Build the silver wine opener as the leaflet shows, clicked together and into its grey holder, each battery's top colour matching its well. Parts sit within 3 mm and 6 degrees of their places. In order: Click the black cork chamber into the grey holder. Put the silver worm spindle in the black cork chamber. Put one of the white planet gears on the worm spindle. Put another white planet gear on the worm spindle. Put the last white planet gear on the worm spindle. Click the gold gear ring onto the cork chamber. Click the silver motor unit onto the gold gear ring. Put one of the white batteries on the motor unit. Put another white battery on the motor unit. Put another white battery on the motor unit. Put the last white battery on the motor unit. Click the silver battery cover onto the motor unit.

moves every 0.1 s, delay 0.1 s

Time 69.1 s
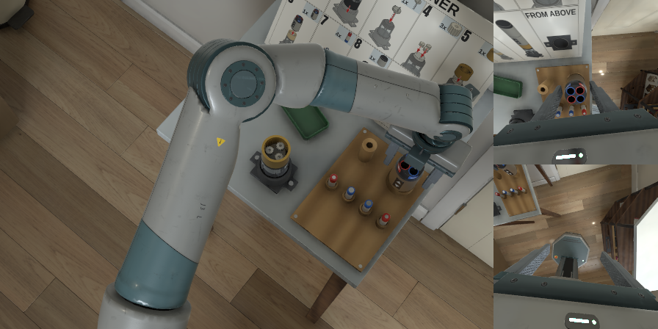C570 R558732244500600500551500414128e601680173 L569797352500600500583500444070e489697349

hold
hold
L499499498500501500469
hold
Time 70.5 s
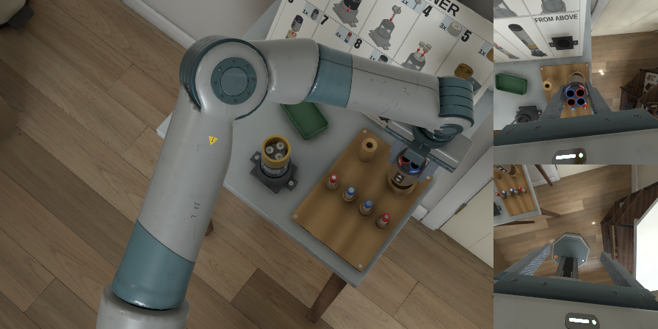C570 R558732244500600500551500414128e601680173 L567788353500600500582500443051e485693349

L441453504
L435457505500499501500
L432462505e432498505
L430465505
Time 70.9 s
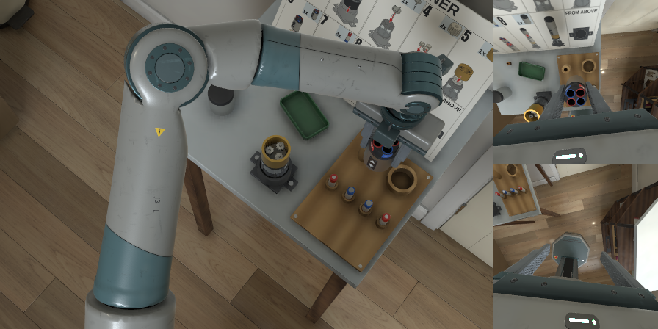C570 R558731244500600500551500414128e601680173 L550773354501600500583499444051e466687349

L428470505
L427473506
L429480505
L433486505
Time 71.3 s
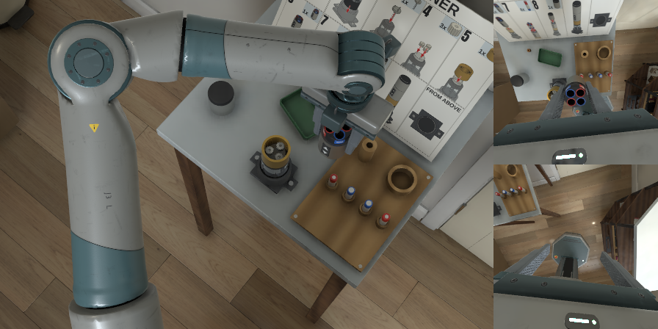C570 R558732244500600500551500414128e602680173 L529763356501600500583499444051e443689351

L446496503
L459504502
L475507501
L487506500
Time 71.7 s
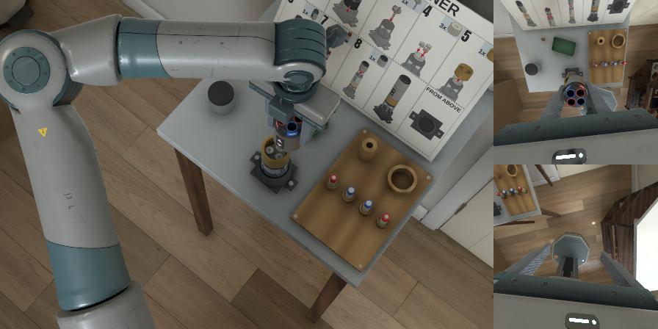C570 R558731244500600500551500414128e602680173 L511761358501600500583499444051e426697351

L494503499
hold
hold
hold
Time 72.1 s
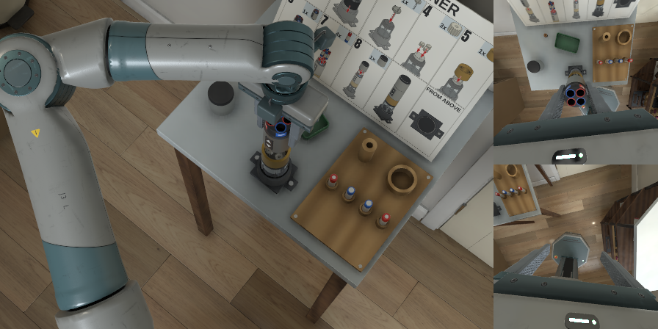C570 R558732244500600500551500414128e602680173 L508763358500600500583500444051e423699351

hold
hold
L500508499
L500517498e501511505
L500523498
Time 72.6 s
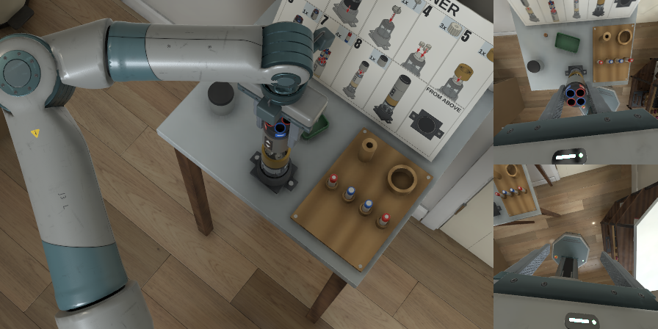C570 R558731244500600500551500414128e602680173 L508764358500600500583500444051e423700351

L500522499
L500519499
L499516498
L499510498
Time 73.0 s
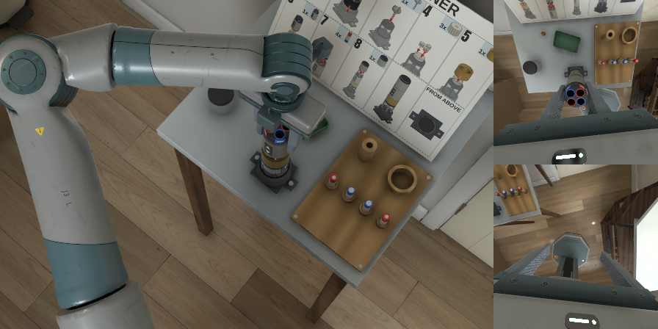C570 R558732244500600500551500414128e601680173 L508771358500600500583500444051e423704353

hold
L500501499
hold
hold
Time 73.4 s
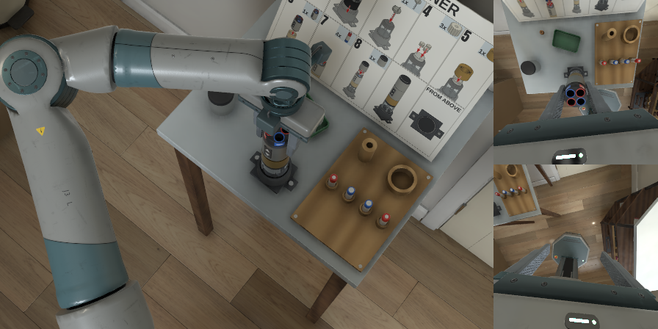C570 R558731244500600500551500414128e601680173 L508773358500600500583500444051e423705353

hold
L500501499
L499504499
L499506499
L499507499
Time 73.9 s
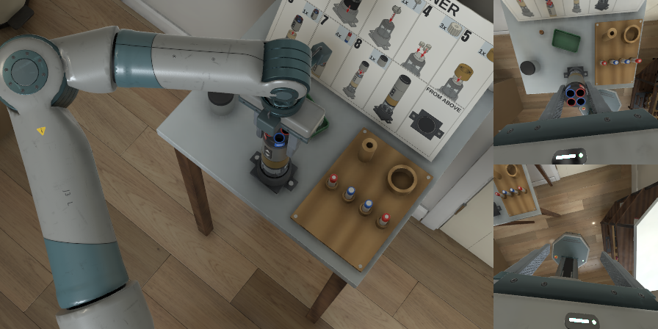C570 R558731244500600500551500414128e601680173 L508774358500600500583500444051e423705354

L499509499
L498511499
hold
L499510500500500500500
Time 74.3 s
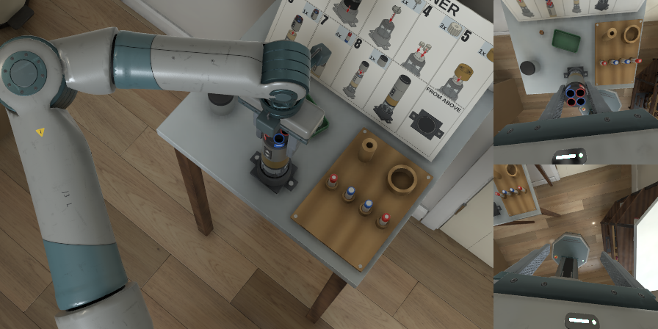C570 R558731244500600500551500414128e602680173 L508774358500600500583500444051e423705354

L499508500
L499505500
L500503499
L500500499
L500498499
L500496499
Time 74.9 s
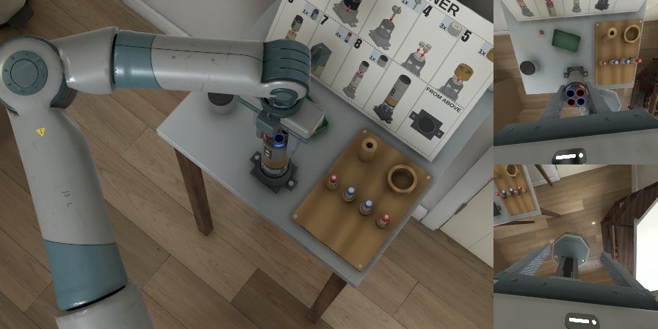C570 R558732244500600500551500414128e602680173 L508774358500600500583500444051e423705354

hold
hold
hold
L500497499501500500515
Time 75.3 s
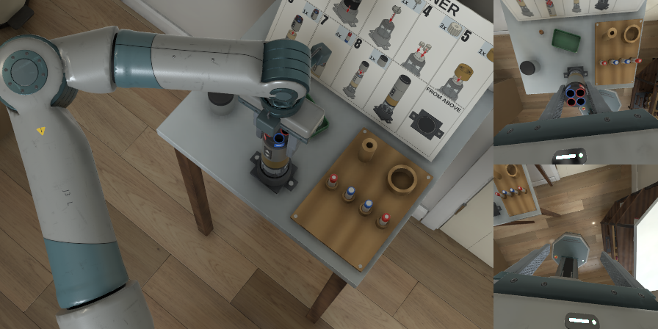C570 R558731244500600500551500414128e601680173 L508774358500600500583500444051e423705353

hold
hold
L499500498
hold
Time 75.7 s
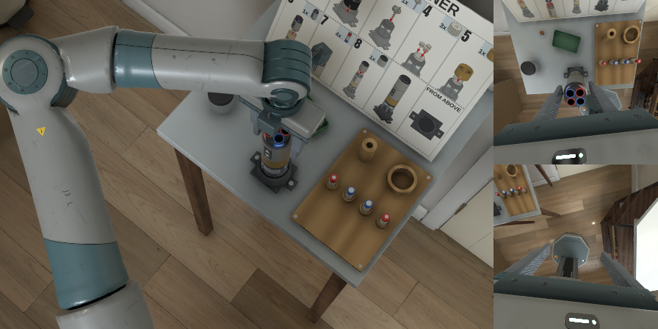C570 R558731244500600500551500414128e602680173 L508774358500600501583500444066e423704353

hold
hold
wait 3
L500487499
L500473499
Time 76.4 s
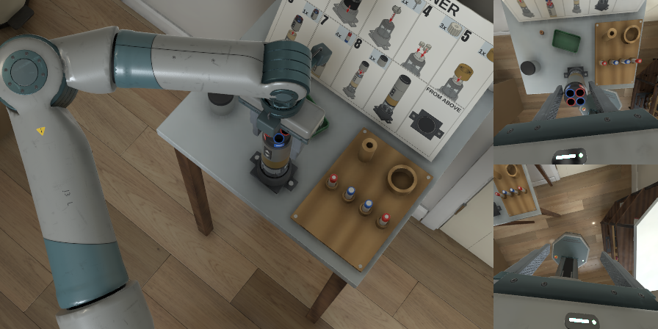C570 R558731244500600500551500414128e601680173 L508774358500600501583500444066e423705353

L500456499
L501445498e504478492
L505445495500501500500
L513453492500501500464
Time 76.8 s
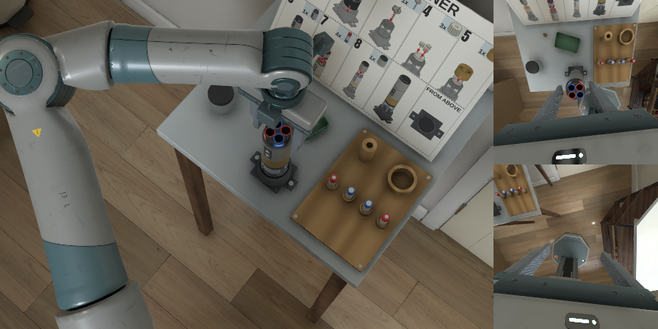C570 R558732244500600500551500414128e602680173 L508764358500600501583500444066e423700352

L527471487500502500500
L539489483500503500500
L549508479500504500500
L554525477500505500500
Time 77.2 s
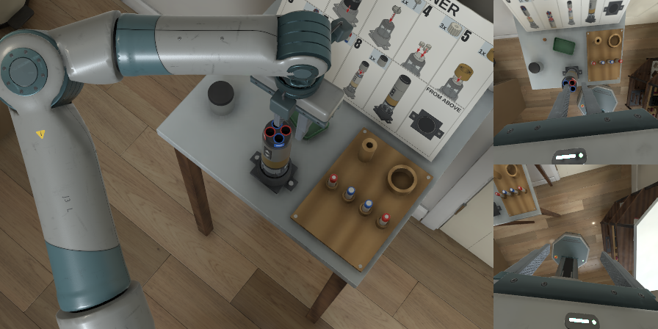C570 R558731244500600500551500414128e602680173 L514753356500600501582500443030e430691349

L553538477
L550548478500504499500
L543556481499503499500
L537561483499503499500e547513509
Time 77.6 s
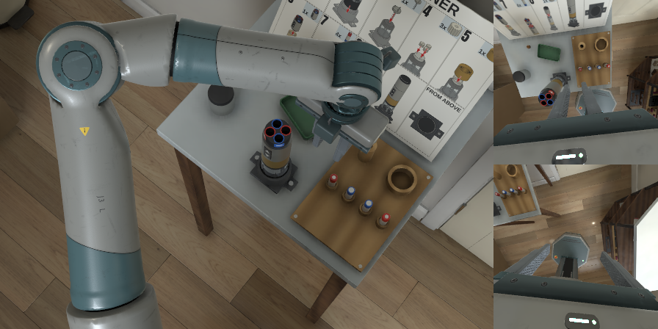C570 R558732244500600500551500414128e601680173 L531762349499600501579501439030e446686349

L529563487
L522562489500502499500
L515555492
L509545494
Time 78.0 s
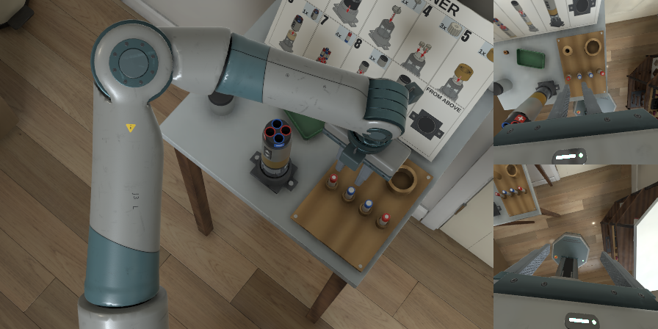C570 R558732244500600500551500414128e601680173 L541781345499600500578501437030e460689351

L504532496
L501521498
L500512498
L500507499500500499500
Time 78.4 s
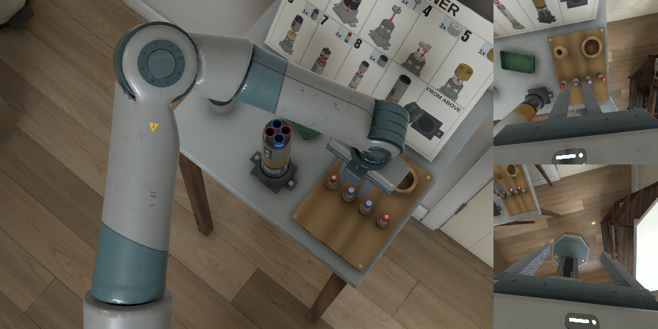C570 R558732244500600500551500414128e601680173 L543793344499600500577501437030e465693353

hold
hold
hold
hold
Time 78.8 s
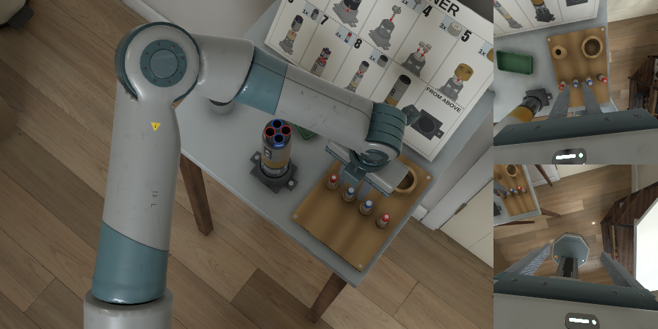C570 R558732244500600500551500414128e601680173 L543795344500600500577500437030e465694353

L499508498
L499517498
L499522498
L500520499
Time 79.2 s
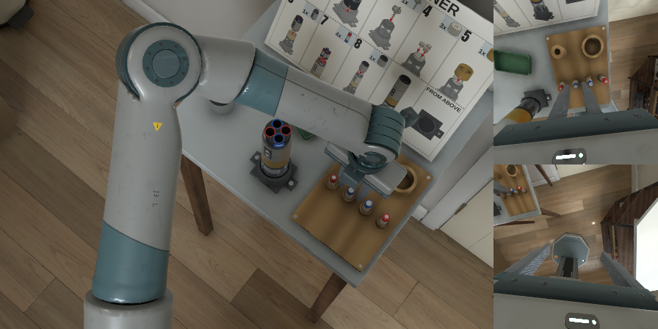C570 R558731244500600500551500414128e601680173 L543798344500600500577500437030e466694353

L500513499
hold
hold
hold
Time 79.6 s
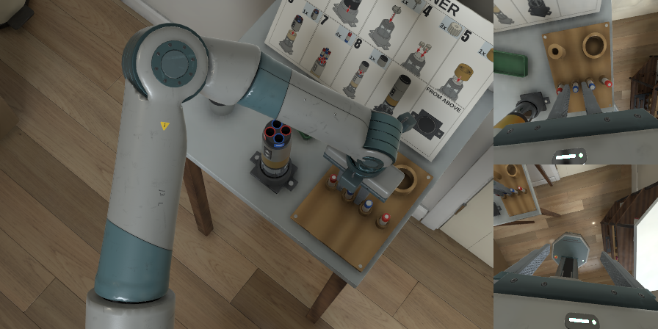C570 R558732244500600500551500414128e601680173 L543802344500600500577500437030e467696354

hold
L500499499500500500470
hold
hold
hold
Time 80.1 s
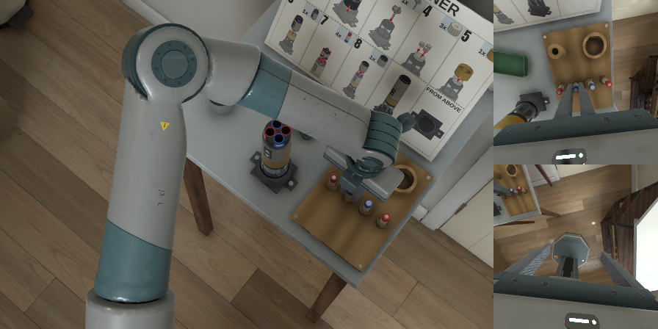C570 R558732244500600500551500414128e601680173 L543803344500600500577500437013e467696354

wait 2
L499484499
L499468499
L498449499e486484494
L496437500e482481492
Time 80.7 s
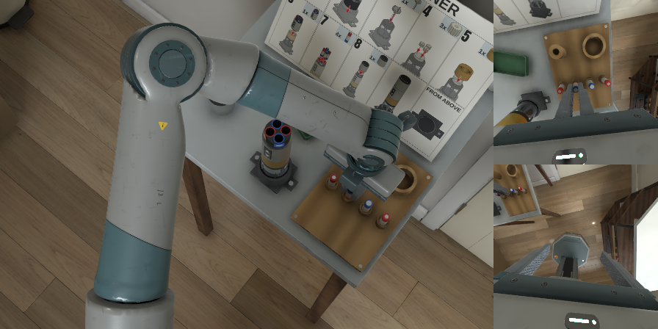C570 R558732244500600500551500414128e601680173 L543800344500600500577500437013e466695354

L493431501e480480491
L489428503e478479490
L485428505e475480490
L480429508e473482490
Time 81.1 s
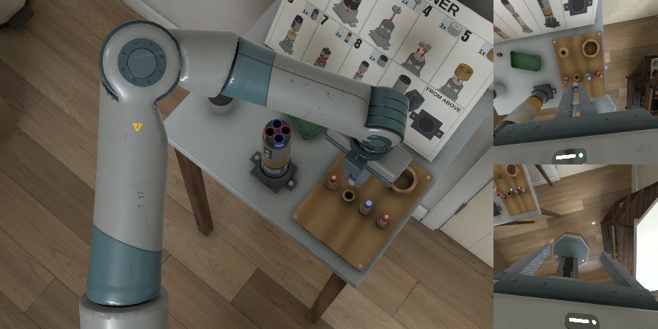C570 R558732244500600500551500414128e601680173 L542780345501600500577499437013e459689351

L472433511e469487491
L465438515e464492493
L456447519e458500496
L449457523e454507499
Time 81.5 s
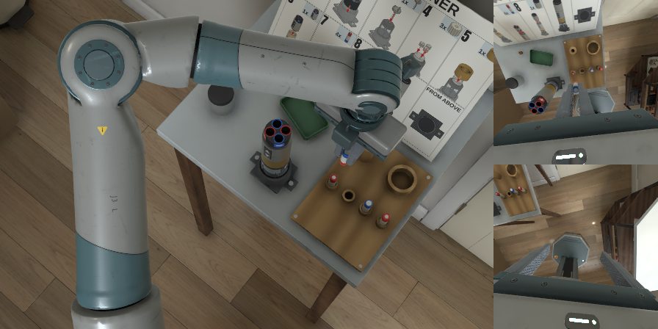C570 R558732244500600500551500414128e602680173 L535759348501600500577499437013e449685348

L444472526e452517503
L443485526
L449497523
L459504518
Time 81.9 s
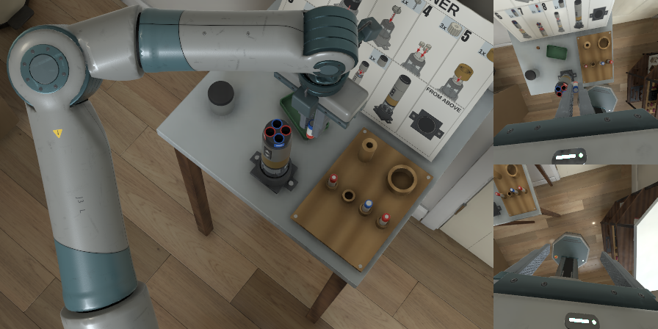C570 R558731244500600500551500414128e602680173 L519749356501600500577499437013e433689349

L472507512
L483506506
L492504502501499501500
hold
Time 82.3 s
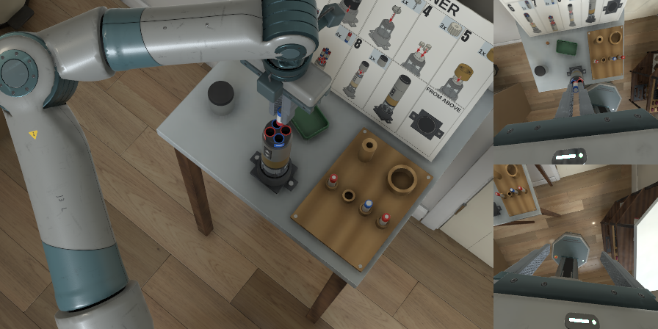C570 R558731244500600500551500414128e602680173 L508750361501600500577499436013e424695350

hold
hold
hold
L499500499
L499502499
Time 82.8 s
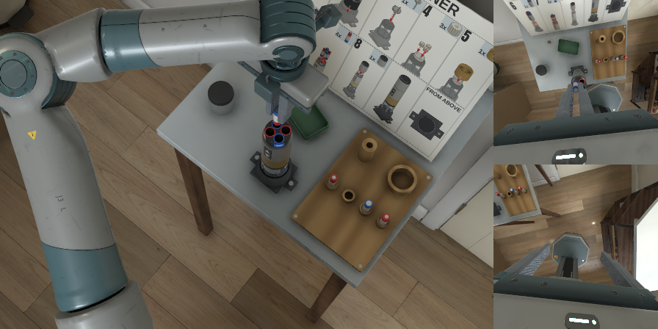C570 R558732244500600500551500414128e602680173 L508751361500600500578500437013e424696350

L500504498
L500505498
L500506498
L499506498
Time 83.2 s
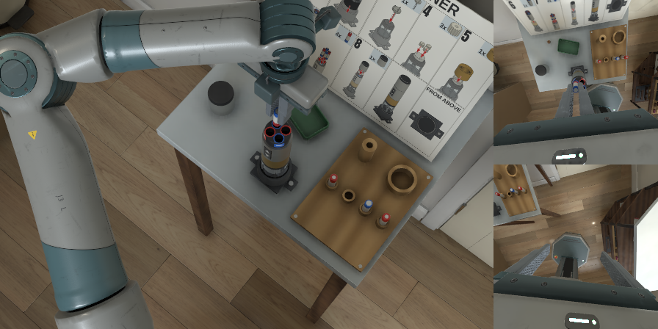C570 R558732244500600500551500414128e602680173 L508752361500600500578500437013e424696350

L499506499
L500506499
L500506499
L500506498
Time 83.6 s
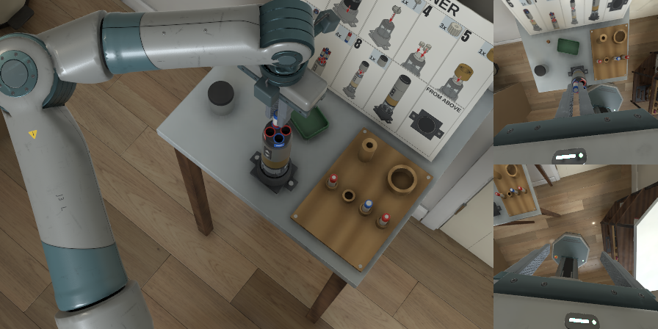C570 R558732244500600500551500414128e602680173 L508755361500600500578500437013e424698351

L499507498
L499507498
L499506499
hold
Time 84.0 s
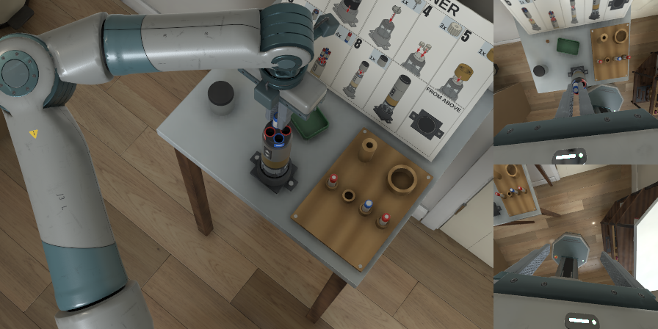C570 R558732244500600500551500414128e602680173 L507757361500600500578500437013e423699351

hold
hold
L500500498500500500510
hold
hold
